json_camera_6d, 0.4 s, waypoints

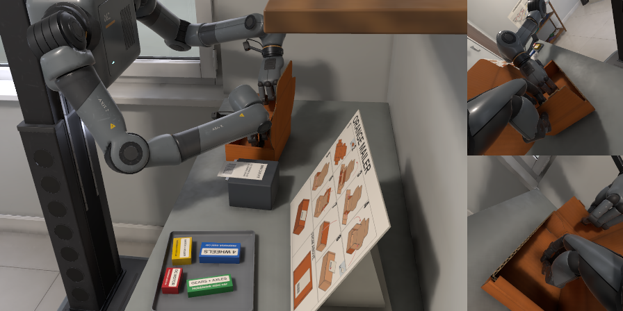R 68 -21 1534, 14 87 46, 26 -48 84, 0, tips 20 55 113, 26 69 123, 6 55 119, -13 40 64. L 113 -162 1595, 19 85 49, 24 -53 82, 0, tips 17 -39 109, 24 -53 109, 6 -45 63, -14 -43 57. Base. Camera 778, -5 -86 -50
{"right": {"position": [0.068, -0.021, 1.534], "rotation": [-0.956, 0.000, 0.294, 0.257, -0.485, 0.836], "gripper": 0.000, "thumb": [0.020, 0.055, 0.113], "index": [0.026, 0.069, 0.123], "middle": [0.006, 0.055, 0.119], "ring": [-0.013, 0.040, 0.064]}, "left": {"position": [0.113, -0.162, 1.595], "rotation": [-0.952, 0.037, 0.303, 0.239, -0.527, 0.815], "gripper": 0.000, "thumb": [0.017, -0.039, 0.109], "index": [0.024, -0.053, 0.109], "middle": [0.006, -0.045, 0.063], "ring": [-0.014, -0.043, 0.057]}, "base": [0.000, 0.000, 0.000]}

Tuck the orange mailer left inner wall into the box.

{"right": {"position": [0.068, -0.008, 1.534], "rotation": [-0.955, 0.006, 0.297, 0.262, -0.456, 0.851], "gripper": 0.027, "thumb": [0.017, 0.024, 0.123], "index": [0.025, 0.067, 0.125], "middle": [0.006, 0.069, 0.125], "ring": [-0.013, 0.040, 0.067]}, "left": {"position": [0.111, -0.162, 1.593], "rotation": [-0.950, 0.029, 0.310, 0.250, -0.521, 0.816], "gripper": 0.000, "thumb": [0.023, -0.064, 0.090], "index": [0.023, -0.034, 0.093], "middle": [0.006, -0.045, 0.064], "ring": [-0.014, -0.043, 0.057]}, "base": [0.000, 0.000, -0.001]}
